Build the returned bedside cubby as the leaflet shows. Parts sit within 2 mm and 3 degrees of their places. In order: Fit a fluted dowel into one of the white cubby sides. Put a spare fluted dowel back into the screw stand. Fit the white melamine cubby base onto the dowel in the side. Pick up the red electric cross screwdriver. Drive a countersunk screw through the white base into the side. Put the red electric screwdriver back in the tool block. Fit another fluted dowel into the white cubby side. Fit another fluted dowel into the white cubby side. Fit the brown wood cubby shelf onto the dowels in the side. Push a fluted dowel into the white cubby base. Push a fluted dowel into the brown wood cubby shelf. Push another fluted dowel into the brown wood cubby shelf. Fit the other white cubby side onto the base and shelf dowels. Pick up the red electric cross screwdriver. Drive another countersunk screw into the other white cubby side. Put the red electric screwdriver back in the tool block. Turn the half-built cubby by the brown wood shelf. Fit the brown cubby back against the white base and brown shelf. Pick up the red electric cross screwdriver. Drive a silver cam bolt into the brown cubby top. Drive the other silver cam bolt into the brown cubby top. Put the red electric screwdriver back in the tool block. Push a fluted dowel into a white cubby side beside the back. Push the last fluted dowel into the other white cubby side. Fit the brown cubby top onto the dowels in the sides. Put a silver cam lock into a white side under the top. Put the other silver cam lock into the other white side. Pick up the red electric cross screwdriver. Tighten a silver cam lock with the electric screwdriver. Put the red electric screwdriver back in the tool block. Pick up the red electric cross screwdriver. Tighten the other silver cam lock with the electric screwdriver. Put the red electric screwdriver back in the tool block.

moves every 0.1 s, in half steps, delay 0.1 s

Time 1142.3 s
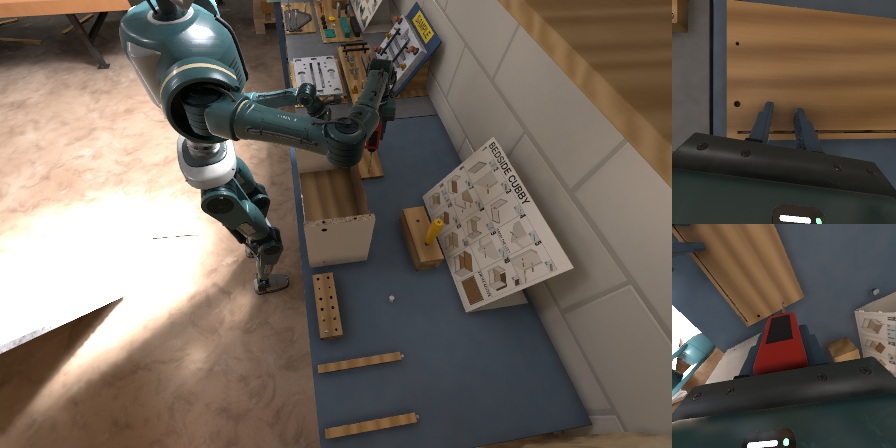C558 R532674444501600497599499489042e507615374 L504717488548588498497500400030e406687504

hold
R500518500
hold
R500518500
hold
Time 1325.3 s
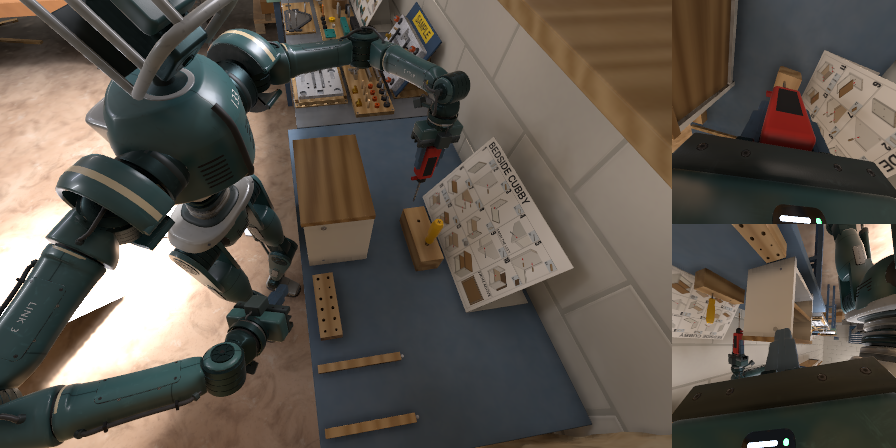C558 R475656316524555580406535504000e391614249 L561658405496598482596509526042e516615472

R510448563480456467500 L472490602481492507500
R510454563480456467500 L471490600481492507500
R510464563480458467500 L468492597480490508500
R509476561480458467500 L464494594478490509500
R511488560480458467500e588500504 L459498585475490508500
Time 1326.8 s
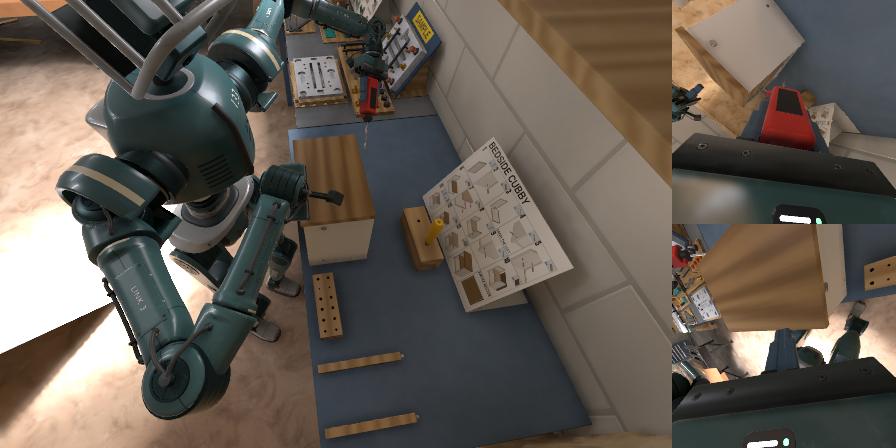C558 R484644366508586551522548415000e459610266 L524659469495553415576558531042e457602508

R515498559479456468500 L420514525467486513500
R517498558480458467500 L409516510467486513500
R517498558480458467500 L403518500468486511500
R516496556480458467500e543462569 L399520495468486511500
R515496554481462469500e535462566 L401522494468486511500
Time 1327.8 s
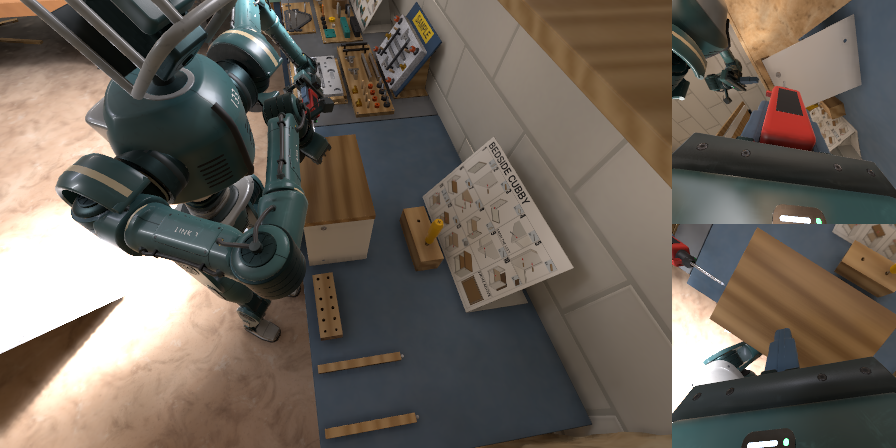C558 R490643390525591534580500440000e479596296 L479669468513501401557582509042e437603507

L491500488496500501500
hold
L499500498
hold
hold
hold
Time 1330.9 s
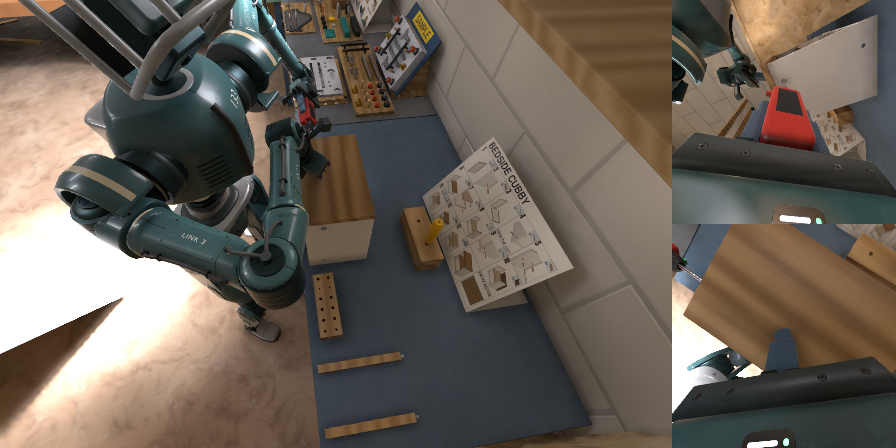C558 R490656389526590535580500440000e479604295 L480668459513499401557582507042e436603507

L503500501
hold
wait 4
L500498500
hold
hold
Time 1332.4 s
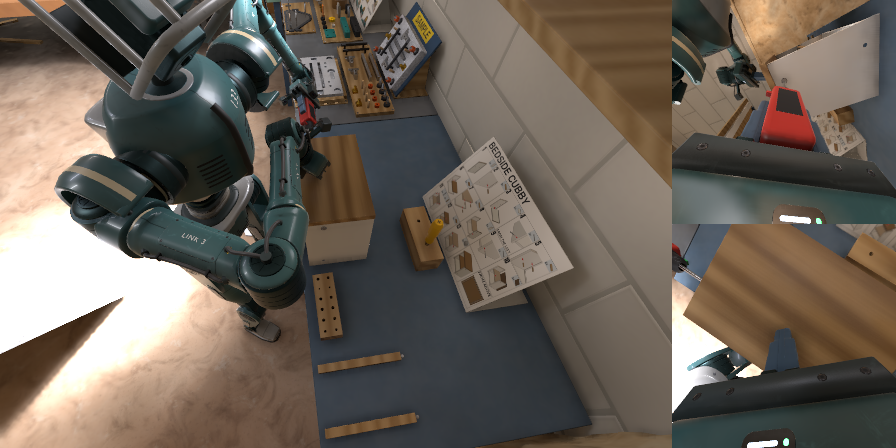C558 R490656389526590535580500440000e479604295 L480668458514499401557582507042e436603507

L503500490
L504500488
L503498486
hold
L503500490
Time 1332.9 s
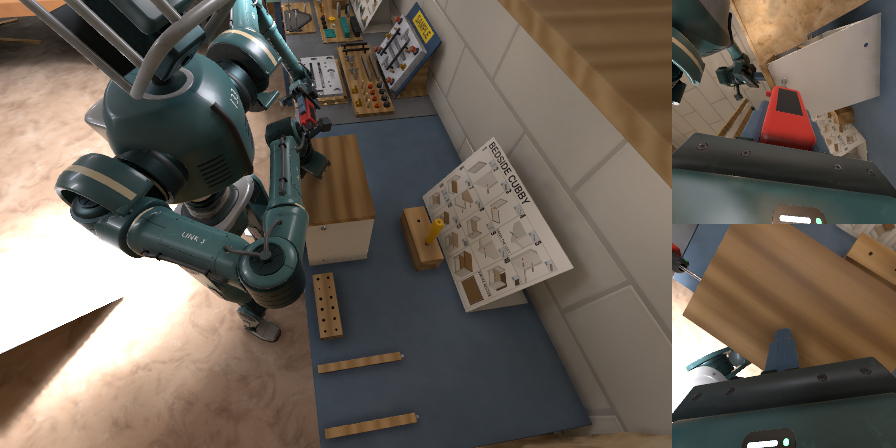C558 R490656389526590535580500440000e479604295 L480668458514499401557582507042e436603507

hold
hold
hold
hold
hold
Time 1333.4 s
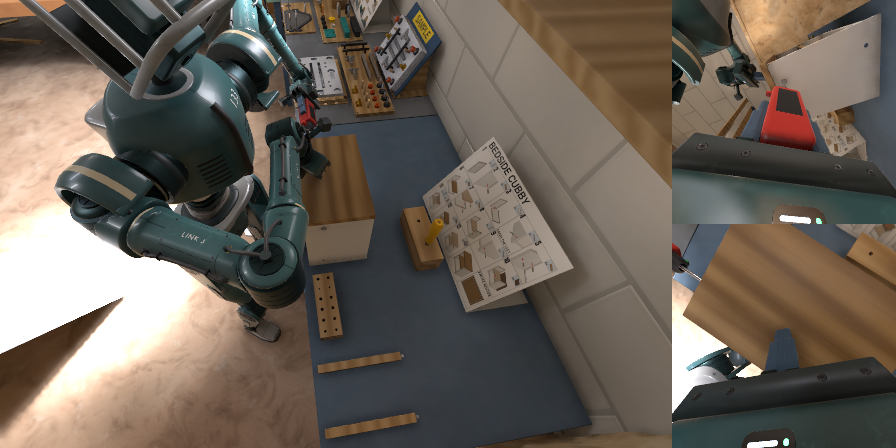C558 R490656389526590535580499440000e479604295 L480668458514498401557582507042e436603507

hold
hold
hold
L502498495
L502498499
L501500508e496504500
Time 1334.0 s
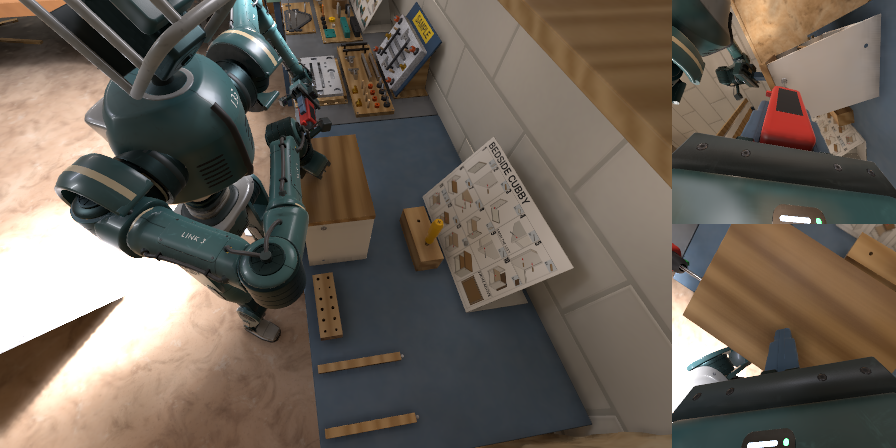C558 R490656389526590535580500440000e479604295 L480668458514499401557582507042e436603507

L499500524e496508500
L496500538
L497500540
L498500533
L499500520
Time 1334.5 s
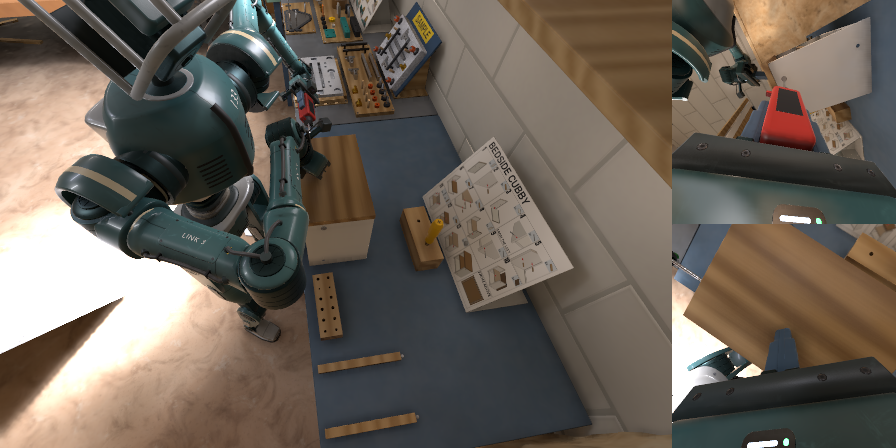C558 R490656389526590535580500440000e479604295 L479668466513499401557582507042e436604507

hold
hold
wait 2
R500512500 L508498503
R500498500 L516498509502502499500
R500468500 L532494520510504498500
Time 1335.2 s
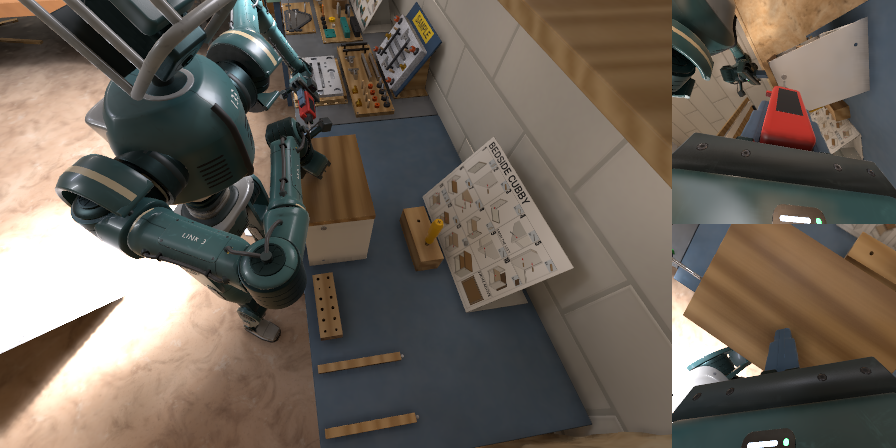C558 R490655389525590535580500440000e479604295 L481668469512500401557582507042e437604507

R500436500 L548490528516506496500
R500428500 L566488532520510492500
R502438499 L580486528524512490500
R503462501 L587482513529512491500
R500484500 L585480498530514490500
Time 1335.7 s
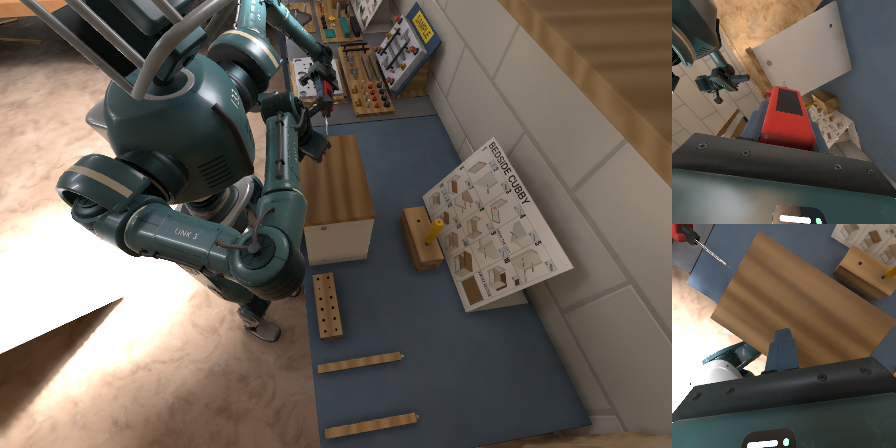C558 R490640389525590534580500441000e478596295 L501664475503523403565574519042e445602508

L586480489532514489500
L585482486532514489500
L582482480532514487500
L580482475532514487500e540512499
L573486462532514489500
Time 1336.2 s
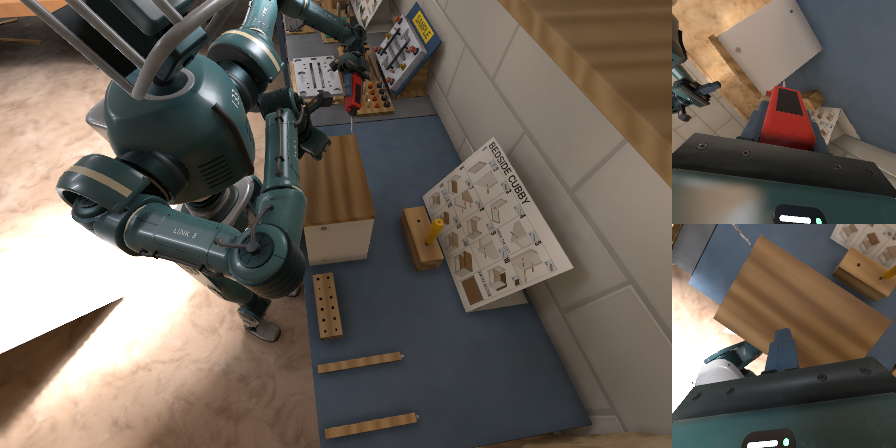C558 R490640389525590534580500441000e478596295 L523660470493552415575559530042e457601508

R500500500 L564488451532514489500
L557490438532514487500
L554492431532514487500
L551492428532514489500
L551492428530516490500
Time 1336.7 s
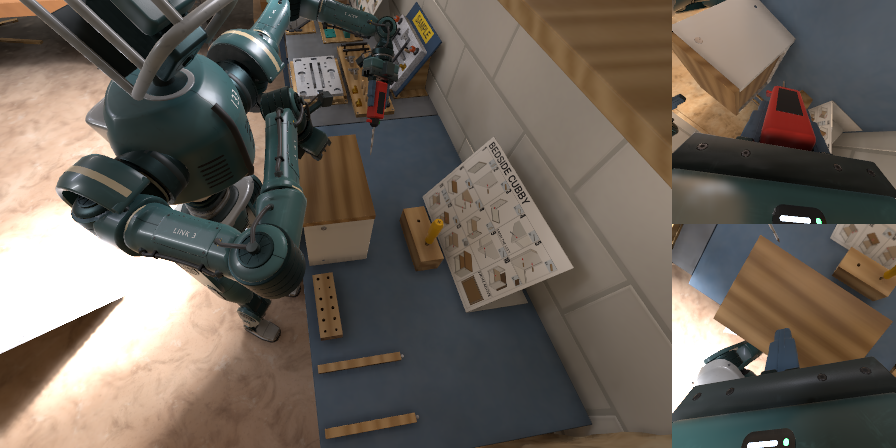C558 R490640389525590534580500441000e478596295 L537658454490575434584542534042e470604506

L553492427530516490500
L551492428532514489500
L550492426532514487500
L547492423530514488500
L545496418527512492500e587518442
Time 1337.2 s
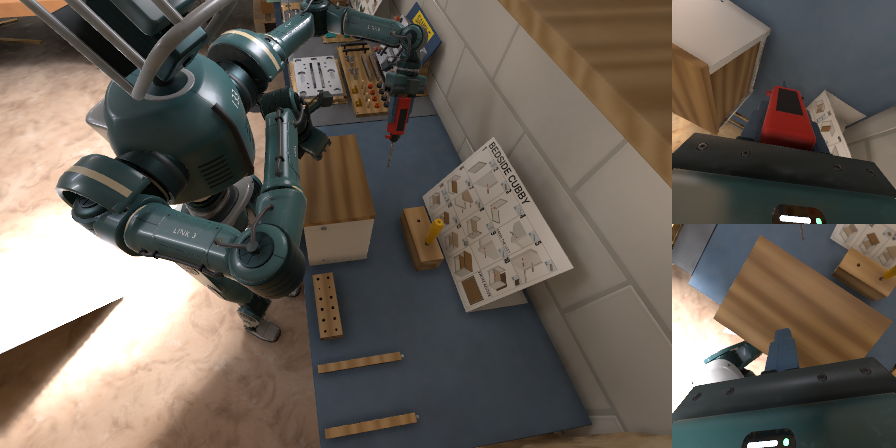C558 R490640389525590534580500441000e478596295 L552656432491593463593521531042e493612496

Re498492501 L540500411523512493500
L533504405520510492500
L527508401519508493500
L527508399517508493500
L528508398517508493500
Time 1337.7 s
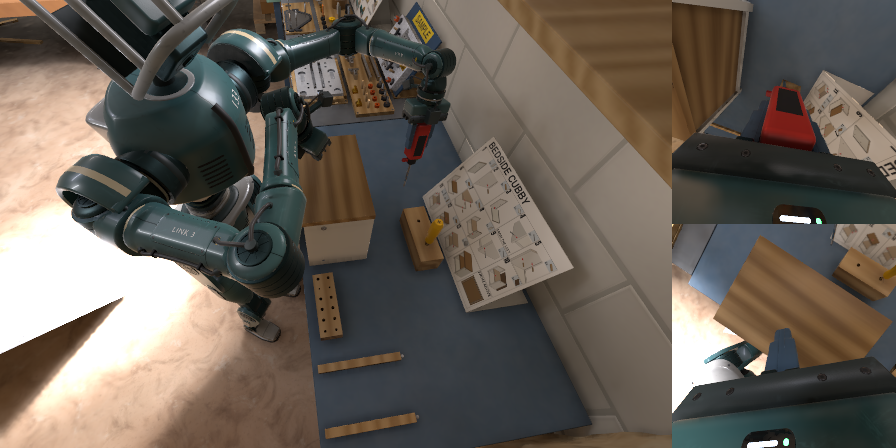C558 R490640389525590534580500441000e478594295 L561658406494598482596510526042e514615475

L527510399517508495500
L525508402517508493500
L522508416515508494500
L520508432511506496500
L513510458507504497500
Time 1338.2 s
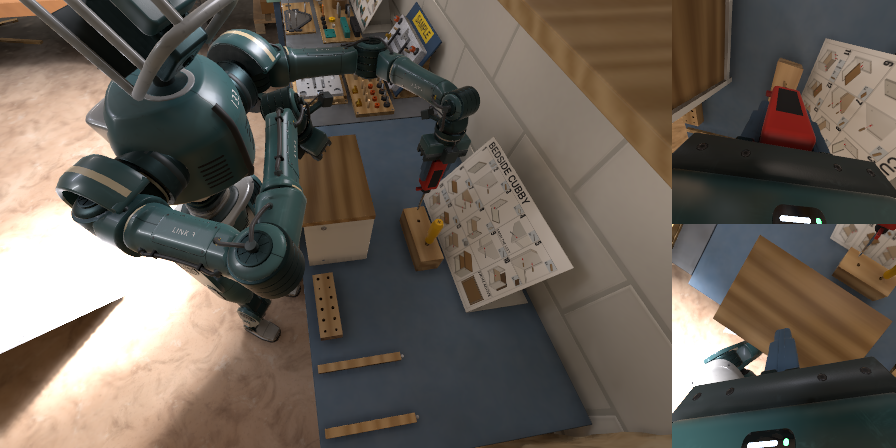C558 R490640389525590534580500441000e478594295 L568661383498600496598503520042e526615448

L506506478503502497500
hold
hold
hold
hold
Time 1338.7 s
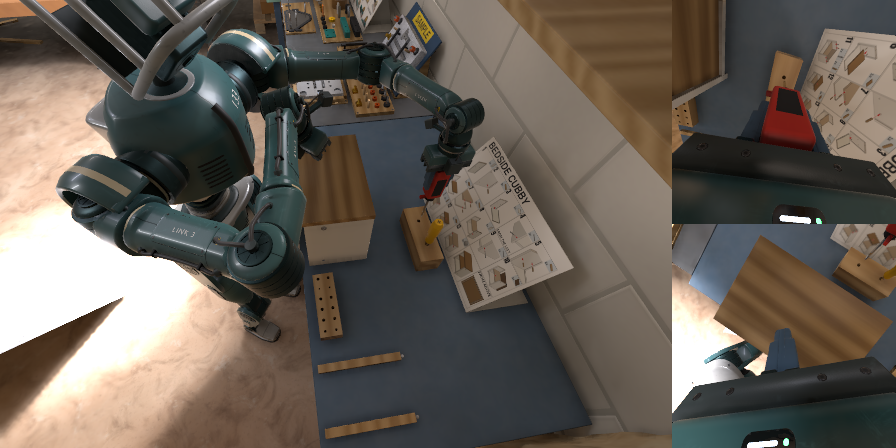C558 R490640389525590535580500441000e478595295 L568662382499600497598502520042e526615445

hold
hold
hold
L497498499
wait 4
L498500501502500499500
L498504501
L497508499
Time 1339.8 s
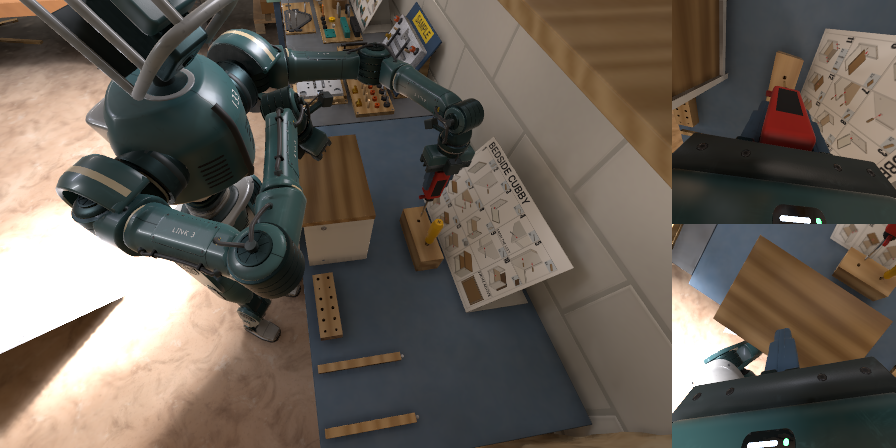C558 R490640389525590534580500441000e478595295 L568663382499600497598501520042e526615445

L497512499
L498514501500502500500
L500518500
L500522500
L500520500
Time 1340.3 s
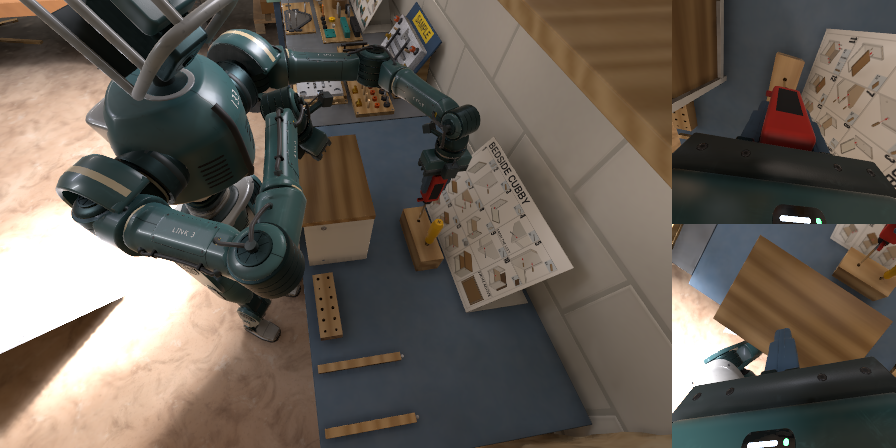C558 R490640389525590534580500441000e478595295 L567667381499600497598502519042e526617445

L500516500
L500508500
hold
hold
R501500493500500500540 L498506501
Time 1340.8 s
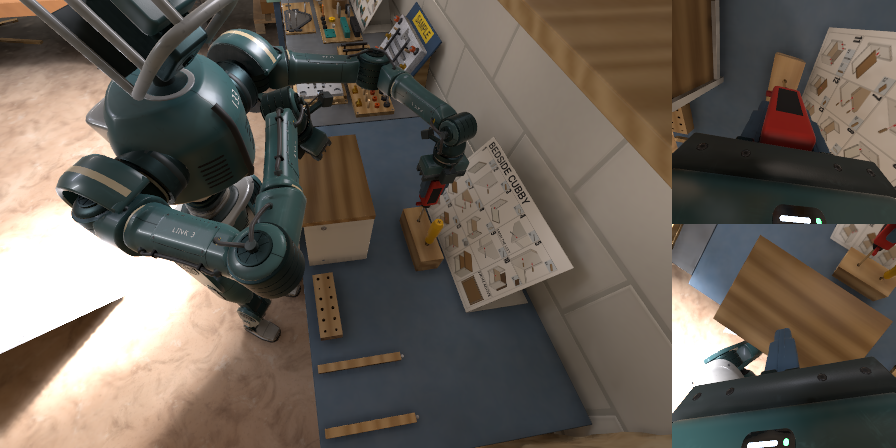C558 R490640389525590534580500441000e478595295 L567670381499600497598501519042e526618445

R507502484498500501540 L498516501
R516504464497498503540 L500534500
R525506443493496505540 L499546498
R535508421491496506540 L499548498
R541510408490496506540 L499542498
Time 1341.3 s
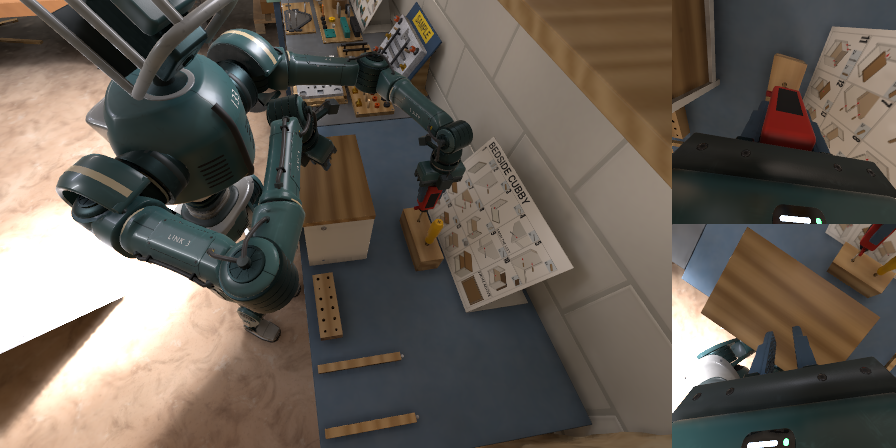C558 R495641380523592532582500442034e474597286 L567679381499600498598501519042e525622445

R542510399488496509532 L499528498
R544510399488496509500 L499514498501500502528
R544510399488496507500 L500504500
R544510399488496507500 L498500501500500500500
R545510398488496507500
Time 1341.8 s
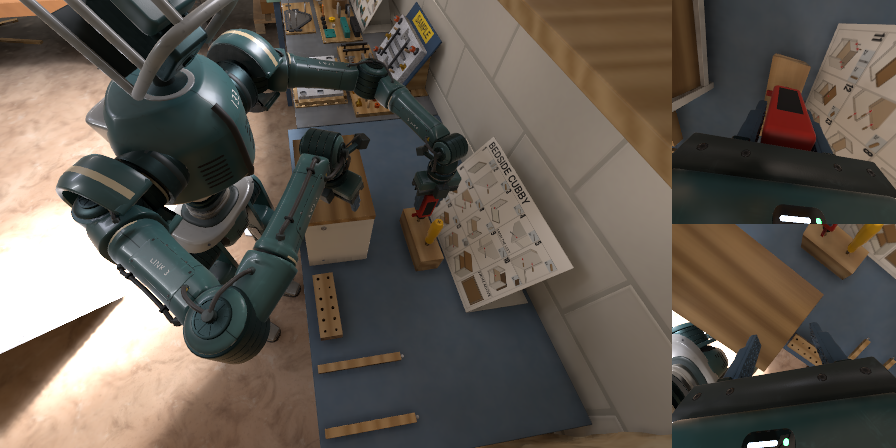C558 R507644353515596523584500446070e465601272 L567684381499600498598502519056e525624444

R545510398488496507500
R545510398488494507500e483498483 L501494502
R545510398488494507500e487494488 L501480502
R545508398488496507500 L500454500
R545508398488496507500 L500428500
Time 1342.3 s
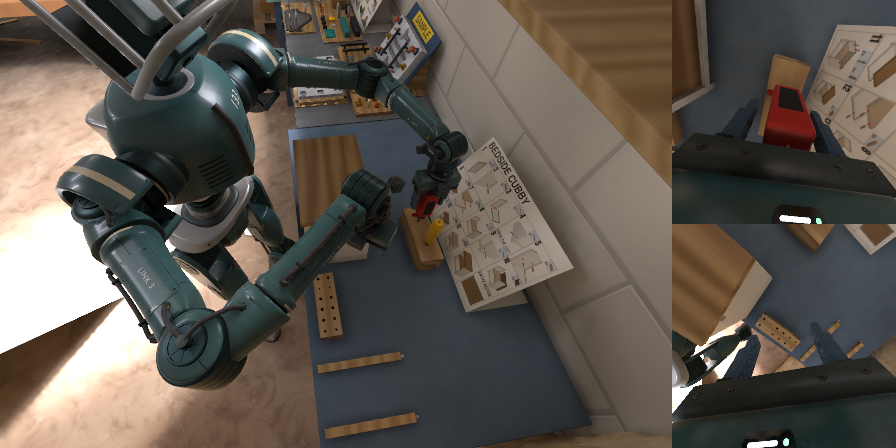C558 R520647325507599513587501450070e460601268 L567681381499600498598501519070e525622445

R545508396486496508500 L501414502
R544508399488496507500 L501412502
R542508406488496507500 L501414502
R540508415489496504500 L500422500
R531506436491496504500 L500448500
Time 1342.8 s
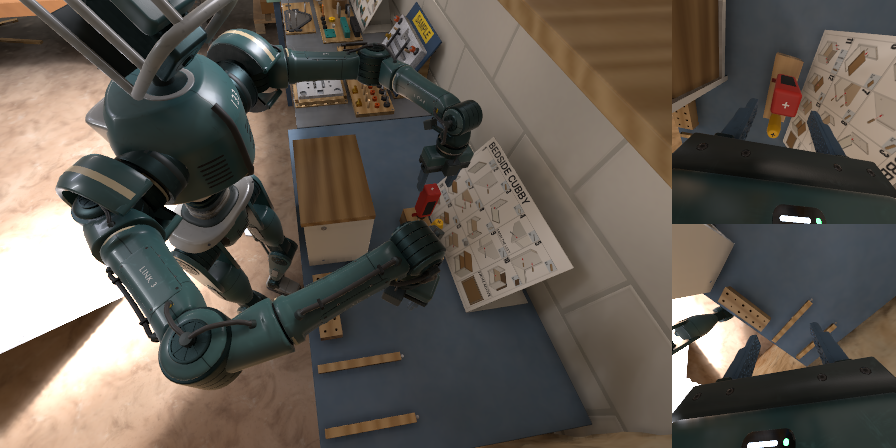C558 R532649298499600503588502453070e463602270 L568658382499600498598501519070e526612445

R520504458 L500476500
R510502481496500500500 L501492502
R504500494
hold
R501498502500500500500
